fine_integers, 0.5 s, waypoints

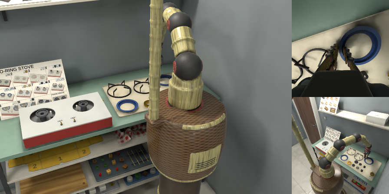R 715 -179 33, 0 0 -100, -27 -96 0, 20. Base. Camera -943 639 1079, 76 -34 -55, -40 -92 1
71542,-17878,3299,31097,-4259,-31,2017,0,0,0

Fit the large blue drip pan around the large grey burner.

71570,-17838,3256,31198,-4273,-37,607,-13,-21,-3
